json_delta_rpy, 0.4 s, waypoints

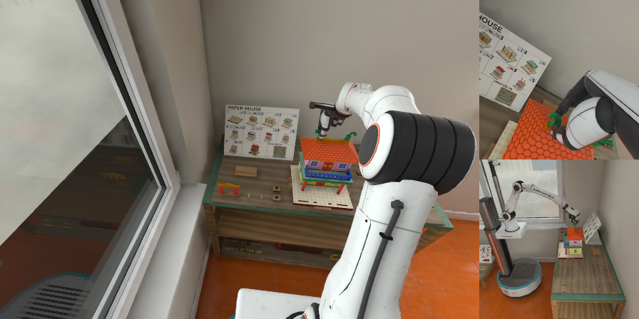R 789 -115 1065, 6 2 -100, 99 -13 5, 1, tips 17 52 176, 23 85 177, 9 64 89, -14 61 80, -31 60 72. Base. Camera 24 165 1615, 71 8 -70, 11 -99 0

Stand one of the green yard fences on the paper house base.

{"arm": {"grip": 0.10, "thumb": {"thumb_x": 3.5, "thumb_y": -9.9, "thumb_z": 0.5}, "index": {"index_x": -1.2, "index_y": 5.8, "index_z": 1.0}, "middle": {"middle_x": 0.0, "middle_y": -1.5, "middle_z": 12.7}, "ring": {"ring_x": 0.0, "ring_y": -2.2, "ring_z": 8.4}, "little": {"little_x": 0.7, "little_y": -3.3, "little_z": 8.6}}, "base": {"forward": -0.1, "left": 0.2, "turn_left": 0.0}}
